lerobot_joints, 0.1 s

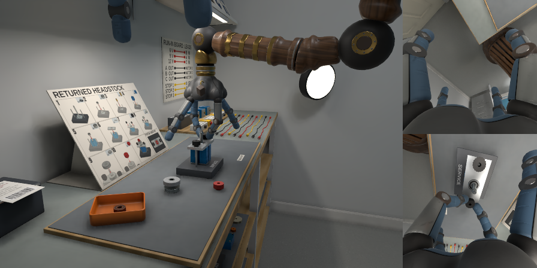R joints 12 3 11 97 -1 -100 21, 524 -429 121, -1 0 -100, 71 -70 -1, 16, tips 0 -18 178, 135 0 166, 5 18 178, -134 0 167. L joints -66 62 96 120 -63 -99 37, 558 205 368, 0 0 -100, 0 -100 0, 195, tips 0 110 179, 110 0 179, 0 -110 179, -110 0 179. Torso joints 681. Base. Camera 412 435 322, 14 -96 -23, -99 -15 0
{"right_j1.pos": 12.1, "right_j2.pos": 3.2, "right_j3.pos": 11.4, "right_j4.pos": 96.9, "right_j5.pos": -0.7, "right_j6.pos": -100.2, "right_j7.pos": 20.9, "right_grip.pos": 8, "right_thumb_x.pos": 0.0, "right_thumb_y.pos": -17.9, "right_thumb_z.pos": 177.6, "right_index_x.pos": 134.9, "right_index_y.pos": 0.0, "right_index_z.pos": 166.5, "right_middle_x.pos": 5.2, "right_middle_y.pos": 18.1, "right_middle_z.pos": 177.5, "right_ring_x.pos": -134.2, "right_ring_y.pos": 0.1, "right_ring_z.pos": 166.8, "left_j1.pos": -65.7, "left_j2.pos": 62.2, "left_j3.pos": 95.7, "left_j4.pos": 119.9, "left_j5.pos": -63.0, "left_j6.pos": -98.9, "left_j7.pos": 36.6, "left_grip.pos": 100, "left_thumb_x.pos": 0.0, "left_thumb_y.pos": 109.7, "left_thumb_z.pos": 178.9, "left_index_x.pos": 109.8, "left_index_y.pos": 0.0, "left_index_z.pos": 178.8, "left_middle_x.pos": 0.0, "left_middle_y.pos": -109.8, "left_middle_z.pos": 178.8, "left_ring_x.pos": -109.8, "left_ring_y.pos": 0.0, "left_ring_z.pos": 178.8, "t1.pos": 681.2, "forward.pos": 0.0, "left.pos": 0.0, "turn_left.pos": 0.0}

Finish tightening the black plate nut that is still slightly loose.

{"right_j1.pos": 11.8, "right_j2.pos": 3.1, "right_j3.pos": 11.7, "right_j4.pos": 97.1, "right_j5.pos": -0.4, "right_j6.pos": -99.9, "right_j7.pos": 28.8, "right_grip.pos": 1, "right_thumb_x.pos": 0.0, "right_thumb_y.pos": -9.1, "right_thumb_z.pos": 172.8, "right_index_x.pos": 126.9, "right_index_y.pos": 0.0, "right_index_z.pos": 171.5, "right_middle_x.pos": -3.8, "right_middle_y.pos": 3.1, "right_middle_z.pos": 169.5, "right_ring_x.pos": -126.2, "right_ring_y.pos": 0.1, "right_ring_z.pos": 171.8, "left_j1.pos": -65.6, "left_j2.pos": 62.2, "left_j3.pos": 95.7, "left_j4.pos": 119.8, "left_j5.pos": -62.9, "left_j6.pos": -98.9, "left_j7.pos": 36.6, "left_grip.pos": 100, "left_thumb_x.pos": 0.0, "left_thumb_y.pos": 109.7, "left_thumb_z.pos": 178.9, "left_index_x.pos": 109.8, "left_index_y.pos": 0.0, "left_index_z.pos": 178.8, "left_middle_x.pos": 0.0, "left_middle_y.pos": -109.8, "left_middle_z.pos": 178.8, "left_ring_x.pos": -109.8, "left_ring_y.pos": 0.0, "left_ring_z.pos": 178.8, "t1.pos": 681.3, "forward.pos": 0.1, "left.pos": 0.0, "turn_left.pos": 0.0}
